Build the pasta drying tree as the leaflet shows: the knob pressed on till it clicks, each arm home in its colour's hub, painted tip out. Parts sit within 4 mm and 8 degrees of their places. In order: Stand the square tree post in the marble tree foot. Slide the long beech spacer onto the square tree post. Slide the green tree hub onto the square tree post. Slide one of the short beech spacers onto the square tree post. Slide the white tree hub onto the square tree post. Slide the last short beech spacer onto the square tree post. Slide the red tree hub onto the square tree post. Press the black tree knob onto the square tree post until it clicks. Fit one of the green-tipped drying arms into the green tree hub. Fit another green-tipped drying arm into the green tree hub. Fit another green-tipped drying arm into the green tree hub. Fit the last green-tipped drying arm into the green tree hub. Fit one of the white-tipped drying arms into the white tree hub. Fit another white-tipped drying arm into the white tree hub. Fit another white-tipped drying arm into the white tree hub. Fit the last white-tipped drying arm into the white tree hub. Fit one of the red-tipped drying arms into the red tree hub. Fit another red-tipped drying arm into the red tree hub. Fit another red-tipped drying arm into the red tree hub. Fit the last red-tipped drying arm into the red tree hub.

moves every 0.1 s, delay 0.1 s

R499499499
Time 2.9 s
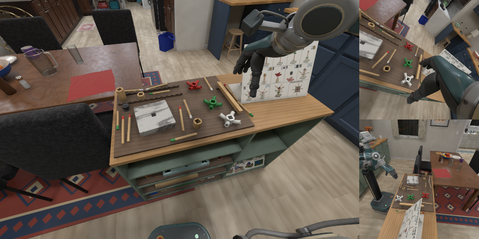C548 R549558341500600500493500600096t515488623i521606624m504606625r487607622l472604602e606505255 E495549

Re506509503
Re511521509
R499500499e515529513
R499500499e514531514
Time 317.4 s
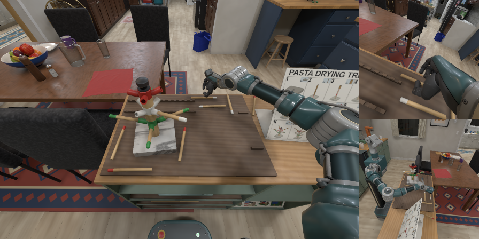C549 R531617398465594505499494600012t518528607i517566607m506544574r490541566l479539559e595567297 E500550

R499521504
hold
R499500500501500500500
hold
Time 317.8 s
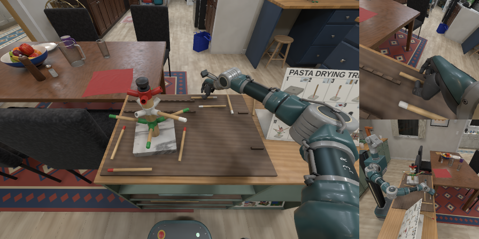C549 R530624400467594500500500600012t518528607i517566607m506544574r490541566l479539559e587569302 E500550

hold
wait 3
R500498498
hold
hold
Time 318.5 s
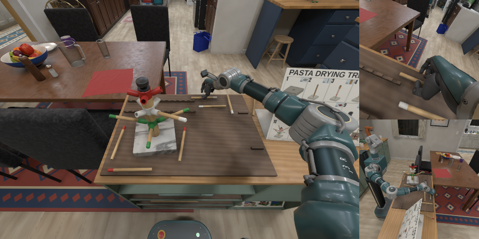C549 R530624400467594500499500600012t518528607i517566607m506544574r490541566l479539559e587569302 E500550

hold
R498507498
R497515498
R497518497499500500500
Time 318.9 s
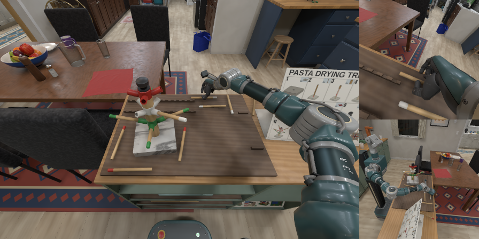C549 R530625400467594500500500600012t518528607i517566607m506544574r490541566l479539559e587569302 E500550

R498513498
R500506499
R500502499
hold
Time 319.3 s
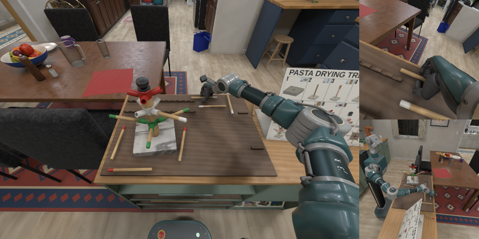C549 R530630400467594499499501600012t518528607i517566607m506544574r490541566l479539559e586572302 E500550

hold
Rt500505500i501495500
hold
hold
Rt500502500i500495500
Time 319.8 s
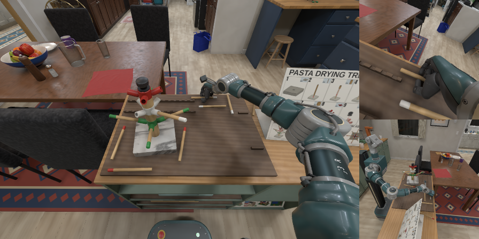C549 R530630400467594499499501600006t518532607i518562608m506544574r490541566l479539559e586572302 E500550

Rt500501500i500495500
Rt500502500i500495500
Rt500503500i500498500
Rt500501499i500499499
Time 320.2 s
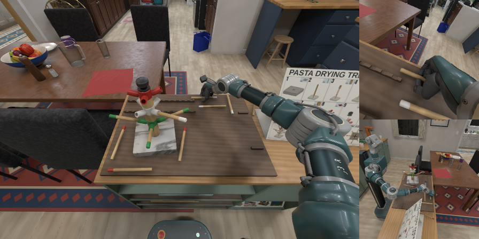C549 R530630400466594499499501600002t518533607i518557608m506544574r490541566l479539559e586572302 E500550

Rt501503497i501496497m500500498r500500498l500500498
Rt501506496i502493496m500500497r500500497
Rm500500497l500500497
Rt500507497i501493497m500500497r500500497
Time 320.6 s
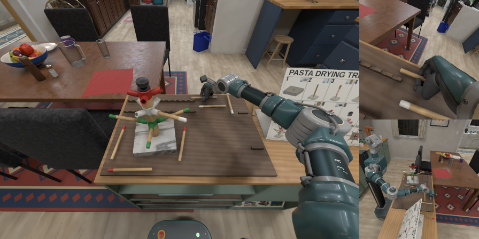C549 R530630400467594499500501600001t518534606i519556607m506544572r490541564l479540558e586572302 E500550

Rm500500497r500500497l501500498
Rm500500497l501501498
Rt501508497i501493497m500500497r500500497l500501498
R499498499
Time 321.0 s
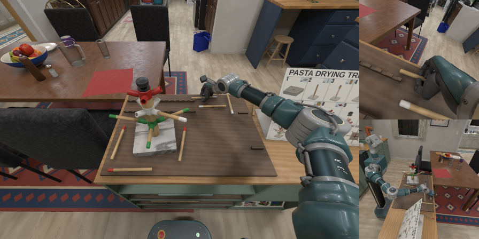C549 R530630400467594499499501600000t517535606i519556607m506544568r491540561l479540555e586572302 E500550

R499492499m500500497r500500497l500500498
R498484498
R494472494500498498500m500500497r499501498l500501498e504486500
R488462488500494496500e504479502
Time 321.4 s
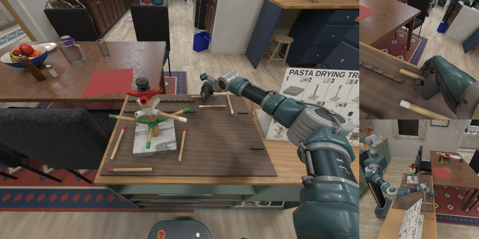C549 R530626399467594499500501600000t518535606i519556608m506544565r491540558l479540553e587571302 E500550

R479454480499488492500e501473505
R471452472497484489500m500501499r500501499l500501499
R466451468497480486500
R465453466497478485500
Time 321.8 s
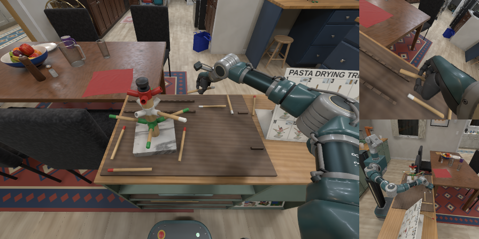C549 R522609391479597492483504598000t518535606i519556608m506544563r490542557l478542552e588561303 E500550

R465455466496477484500
R465456465496477483500
R464456465496477483500e473467513
R464456464497478484500e472466511
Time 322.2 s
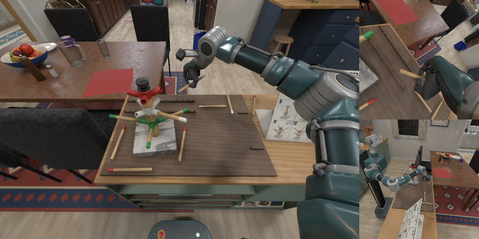C549 R509591377505599485456516588000t518535606i519556608m506545563r490542556l478542551e582550308 E500550

R465458462497480486500e472469509
R465463461497483488500e472473507
R469478465498489492500e478481505
R474493471499494496500
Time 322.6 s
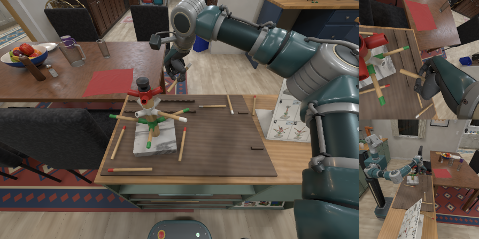C549 R497575363528595486438529573000t518535606i519556608m506545563r490542556l478542551e572537311 E500550

R485502482499498498500
hold
hold
hold
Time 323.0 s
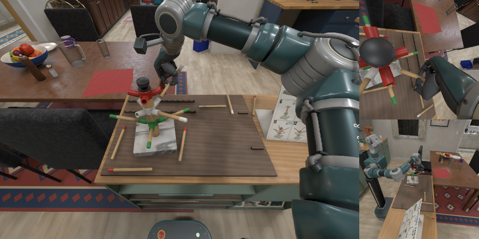C549 R492575357531594486437531571000t518535606i519556608m506545563r490542556l478542551e568534312 E500550

hold
R498500498501503501500
R497501497502504501500
R496502495502504501500
R496503495
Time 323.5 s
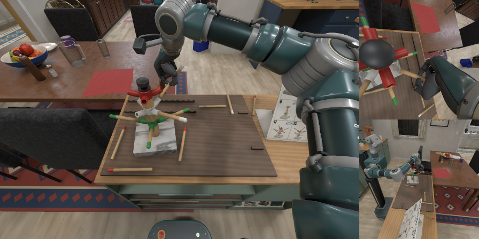C549 R491575356529595486439530573000t518535606i519556608m506545563r490542556l478542551e568534312 E500550

R495503494
R495503495
R496501496
hold
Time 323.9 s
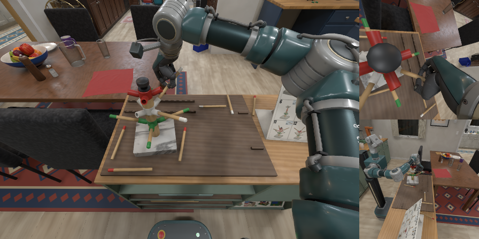C549 R490577355529595486440529575000t518535606i519556608m506545563r490542556l478542551e568535312 E500550

R499500498
hold
hold
hold
R495502495500499499500
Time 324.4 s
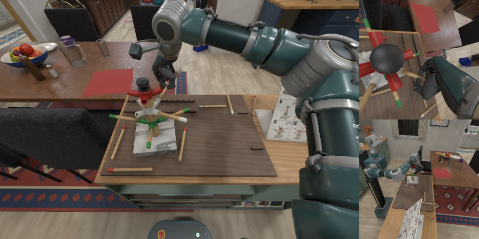C549 R490577354529595486440529575000t518535606i519556608m506545563r490542556l478542551e568535312 E500550

R492505491
R490506489500499500500
R491505490t502507497i502492495r500501499
R494503493
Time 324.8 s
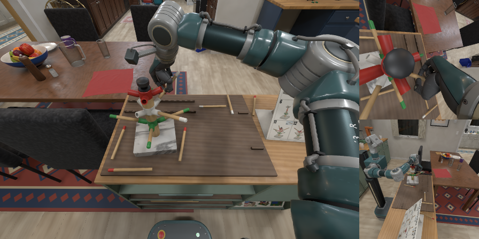C549 R487579352529595486439529574000t518535606i519556608m506545563r490542556l478542551e567535313 E500550

hold
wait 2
Rt500503499i500496498
Rt499500500i500499500
Rt500499500i500501500
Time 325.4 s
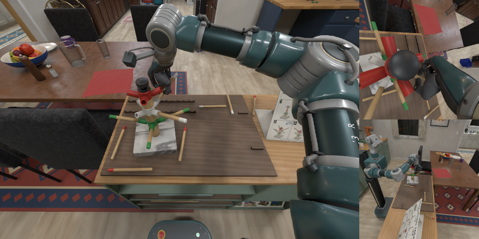C549 R486579350529595486439529574001t518535606i520556608m506545563r490543555l478542551e566536313 E500550

Rt500498500i500502500
Rt501498499i500502499
Rt500497500i500503500
Rt500494501i499508500m500499504r500499504l501498502
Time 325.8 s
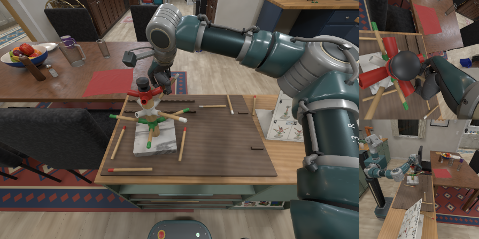C549 R486579351529595486439529574004t518533606i520558608m506545563r490543555l478542551e566536313 E500550

Rt499496500i498507500m500499506l500499503
Rm500500507r500498507l501498505
Rm500500506r500499504l500499503
R497490502m500500505
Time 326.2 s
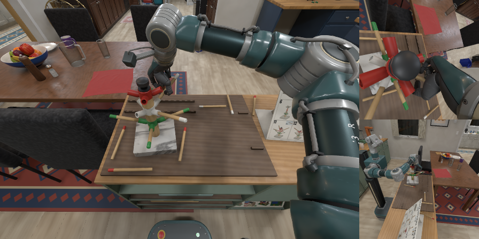C549 R486579351529595486439529574012t518528606i518565608m506544568r490541560l478541554e566536313 E500550

R494474509500502500500m500499504r500500502l500500502
R502462517501504501500
R522460523503507502500m500500501r500500502e509482492
R544468529504511504500r500500502l500500502
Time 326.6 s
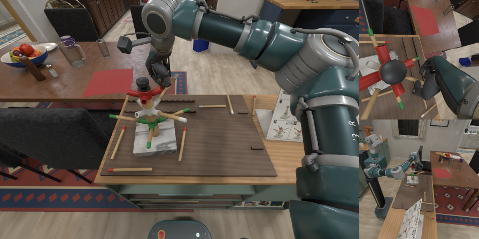C549 R486571354528595486441529576012t517528606i518566608m506543574r490541563l478540557e564532313 E500550

R557479533504513504500r500500502
R561495535505514504500
R559505535505515505500l501499501
R554519531506516505500e533517487
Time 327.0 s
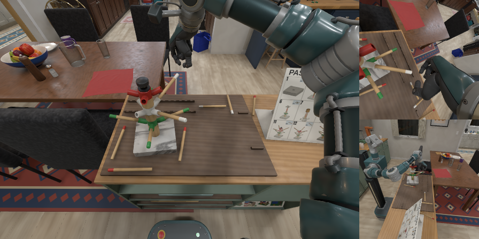C549 R506562367521597487453521586012t517528606i518566608m506543574r490541566l478540559e575530308 E500550

R547535526506517505500e530521488
R536551519506517504500e525525490
R523561513506516504500
R514566508505515504500
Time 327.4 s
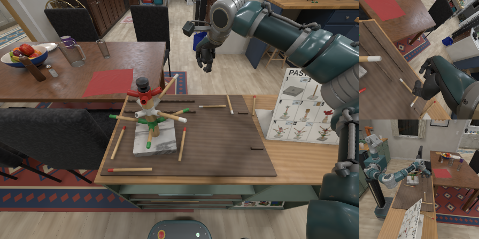C549 R525575378511599491473511596012t517528606i518566608m506543574r490540566l479539560e587539303 E500550

R510569505505514504500
R509569504505513504500e508533497
R508568503504511503500e504531497
R505560502503508503500e500528499
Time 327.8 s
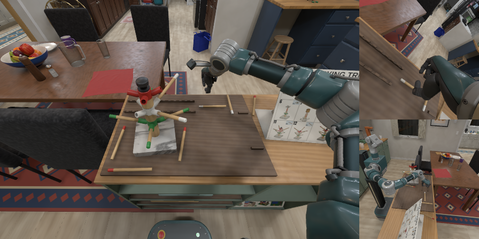C549 R530602382504600497492503600012t517528606i518566608m506543574r490540566l479539560e592552301 E500550

R502549500502505501500e498523500
R500532500
R499515499501501500500
hold
